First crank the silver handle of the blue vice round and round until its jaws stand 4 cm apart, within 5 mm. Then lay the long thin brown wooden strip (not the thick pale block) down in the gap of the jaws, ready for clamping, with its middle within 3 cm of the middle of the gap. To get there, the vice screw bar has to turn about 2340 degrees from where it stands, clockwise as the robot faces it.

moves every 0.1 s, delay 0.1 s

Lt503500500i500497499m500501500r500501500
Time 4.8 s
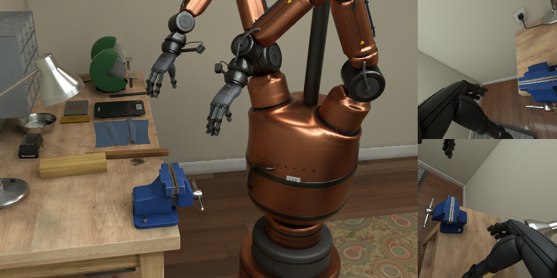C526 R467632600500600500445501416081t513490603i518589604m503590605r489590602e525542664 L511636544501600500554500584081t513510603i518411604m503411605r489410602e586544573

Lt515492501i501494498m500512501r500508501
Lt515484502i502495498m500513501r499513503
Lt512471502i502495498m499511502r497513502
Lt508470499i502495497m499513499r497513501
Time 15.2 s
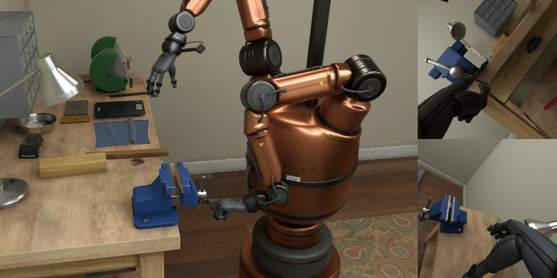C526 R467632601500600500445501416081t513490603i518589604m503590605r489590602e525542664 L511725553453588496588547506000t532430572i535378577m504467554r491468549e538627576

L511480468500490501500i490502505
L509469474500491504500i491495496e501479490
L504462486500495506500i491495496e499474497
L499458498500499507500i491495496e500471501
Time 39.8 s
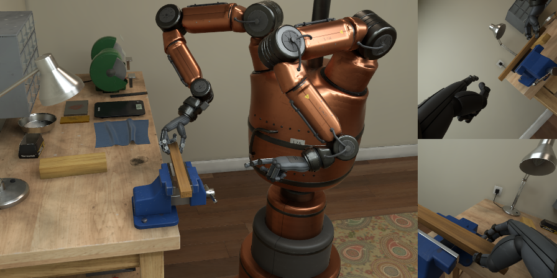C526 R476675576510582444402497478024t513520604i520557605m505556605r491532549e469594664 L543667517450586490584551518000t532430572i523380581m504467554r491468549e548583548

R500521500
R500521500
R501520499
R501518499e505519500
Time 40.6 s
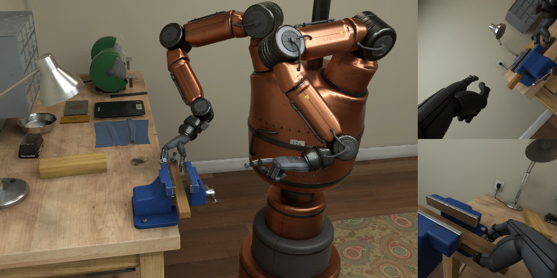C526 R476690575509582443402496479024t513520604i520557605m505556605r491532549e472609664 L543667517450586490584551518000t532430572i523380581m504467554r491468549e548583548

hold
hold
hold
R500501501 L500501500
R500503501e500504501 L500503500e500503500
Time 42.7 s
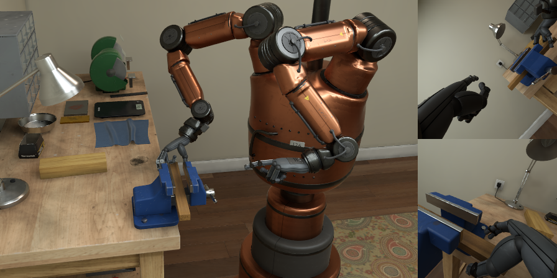C526 R476692575509582444402496479062t513502604i520576605m505576605r492533554e472610664 L543668517450586490584551518000t532430572i523380581m504467554r491468549e548584548

Rt500501500
R500499500
R500498500
R500497500
R500491503
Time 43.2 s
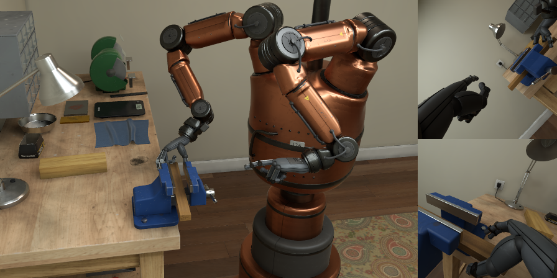C526 R476691575509582444402496479062t513502604i520577605m505576605r491533555e472610664 L543668517450586490584551518000t532430572i523380581m504467554r491468549e548584548

R499483507
R495477513
R490473520
R486473525
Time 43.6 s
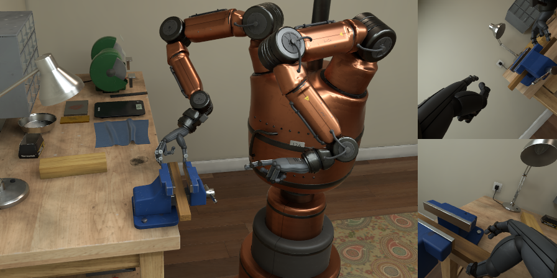C526 R474683579509582444402496479062t513502604i520577605m505576605r491533555e472604668 L543668517450586490584551518000t532430572i523380581m504467554r491468549e548584548

R484475527
R485480524e511474528
R489485519e512484523
R493490512e508489515
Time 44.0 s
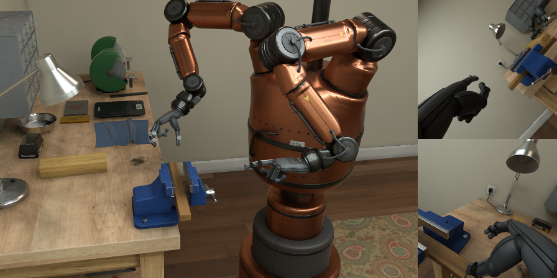C526 R468673591509582444402496479062t513502604i520577605m505576605r491533555e475590679 L543668517450586490584551518000t532430572i523380581m504467554r491468549e548584548

hold
hold
hold
hold
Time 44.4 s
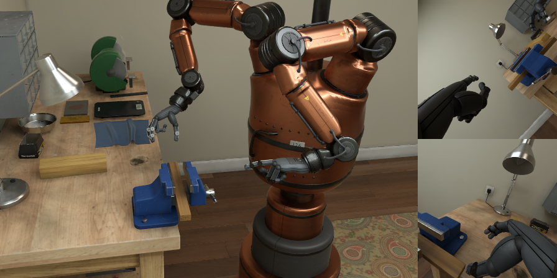C526 R467672592509582444402496479062t513502604i520577605m505576605r491533555e477587683 L543668517450586490584551518000t532430572i523380581m504467554r491468549e548584548

hold
hold
hold
hold
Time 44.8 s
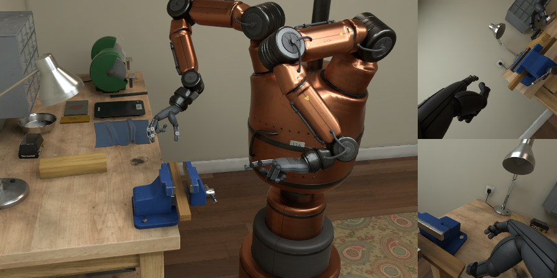C526 R467672593509582444402496479062t513502604i520577605m505576605r491533555e477587683 L543668517450586490584551518000t532430572i523380581m504467554r491468549e548584548

hold
hold
hold
hold
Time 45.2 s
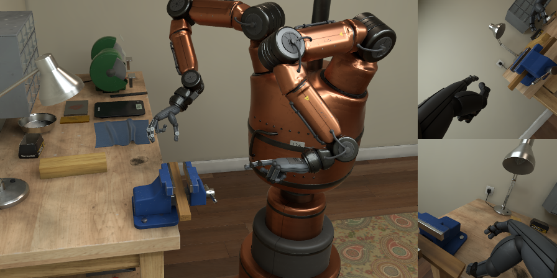C526 R467672592509582444402496479062t513502604i520577605m505576605r491533555e477587683 L543668517450586490584551518000t532430572i523380581m504467554r491468549e548584548

done
